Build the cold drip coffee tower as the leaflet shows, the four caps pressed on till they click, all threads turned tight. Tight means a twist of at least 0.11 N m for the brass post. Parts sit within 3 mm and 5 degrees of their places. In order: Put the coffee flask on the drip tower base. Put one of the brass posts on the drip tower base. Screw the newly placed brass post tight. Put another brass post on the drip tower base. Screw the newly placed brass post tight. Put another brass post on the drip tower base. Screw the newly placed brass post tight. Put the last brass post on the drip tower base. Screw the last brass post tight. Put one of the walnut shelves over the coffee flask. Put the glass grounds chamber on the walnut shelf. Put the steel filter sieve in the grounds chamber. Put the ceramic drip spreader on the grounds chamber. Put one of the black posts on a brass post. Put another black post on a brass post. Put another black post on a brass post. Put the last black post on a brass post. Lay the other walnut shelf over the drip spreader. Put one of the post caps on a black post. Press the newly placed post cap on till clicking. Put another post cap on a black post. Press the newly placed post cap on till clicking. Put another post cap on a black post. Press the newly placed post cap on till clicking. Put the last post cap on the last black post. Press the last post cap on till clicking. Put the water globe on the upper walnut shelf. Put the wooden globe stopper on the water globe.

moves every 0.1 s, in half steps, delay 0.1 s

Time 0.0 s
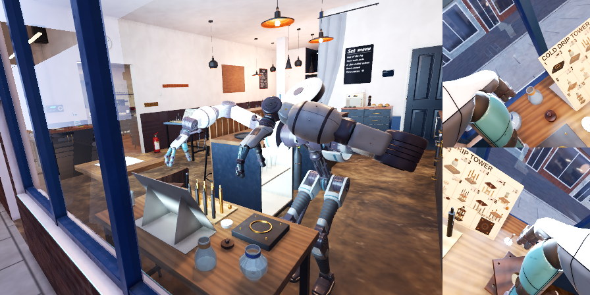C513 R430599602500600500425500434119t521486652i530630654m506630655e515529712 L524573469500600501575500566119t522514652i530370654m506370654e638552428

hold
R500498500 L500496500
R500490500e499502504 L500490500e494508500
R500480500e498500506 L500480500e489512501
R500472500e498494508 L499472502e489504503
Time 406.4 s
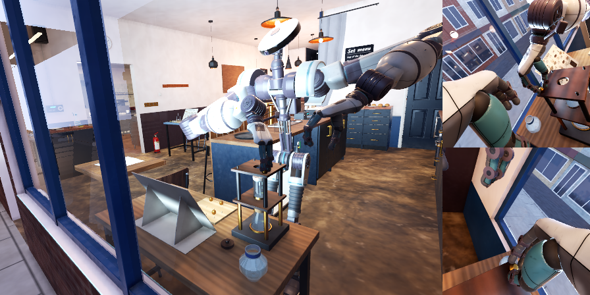C513 R536569461500600495497495400010t522542653i534572655m509573654e457541571 L583546444474597496596526514068t521486653i534398655m509398654e717460492

Rt500506498i499495499m500499499
Rt500507498
Rm500498499
hold
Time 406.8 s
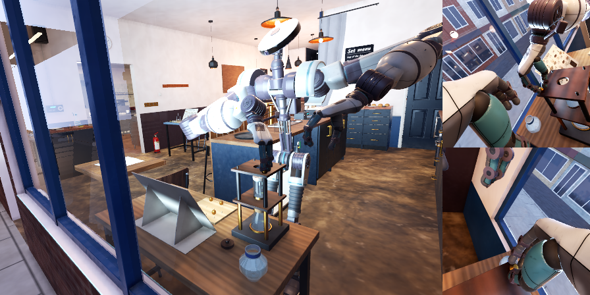C513 R537569462500600495497495400008t521543653i534570655m509573654e457541571 L583546444474597496596526514068t521486653i534398655m509398654e717460492

Rm499497499
hold
hold
R500504500
R500512500
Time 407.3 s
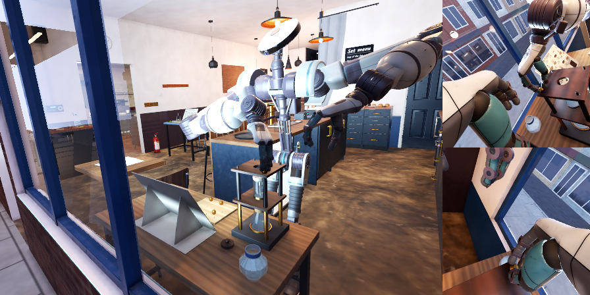C513 R537569462500600495497495400007t521544652i534570655m508572654e457541571 L583546444474597496596526514068t521486653i534398655m509398654e717460492

R500520500
R500528500
R498530501
R498528501m500498500
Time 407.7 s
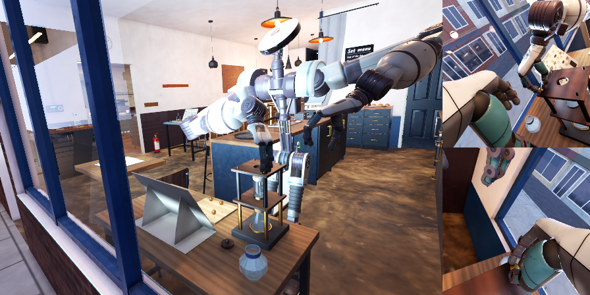C513 R537570461500600494497494400007t521544652i534570655m508572654e458542571 L583546444474597496596526514068t521486653i534398655m509398654e717460492

R498522499
R498512499
R498504499t500502500i500499500m500499500
R498498499t500500499i500499500m500500499
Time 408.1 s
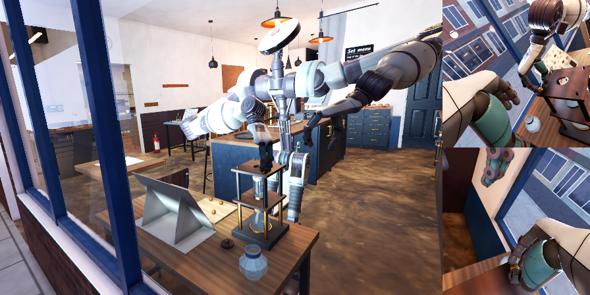C513 R537570462500600495497495400007t521544652i534570655m508572654e458542571 L583546444475597496596526514068t521486653i534398655m509398654e717460492

R500496500t500499500i500501500m500501500
hold
Rt500499500i500502500m500502500
Rt500498500
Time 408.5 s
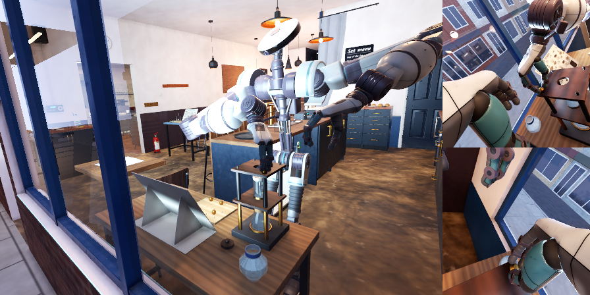C513 R537569462500600495497495400009t521543652i534571655m508573654e458542571 L582546444474597496596526514068t521486653i534398655m509398654e717460492

Rt500495500i500505500m500506500
Rt500491501i500511500m500509500
hold
hold
